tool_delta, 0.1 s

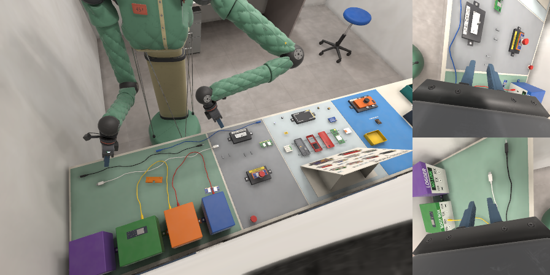R -441 947 384, -26 85 -46, -38 35 86, 27. L 123 944 618, 46 86 -22, 26 -36 -89, 27. Base. Camera 1949, 4 87 49, 100 -5 0

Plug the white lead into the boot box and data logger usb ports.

R501500501500500500500 L499500499500500500500 B495466490
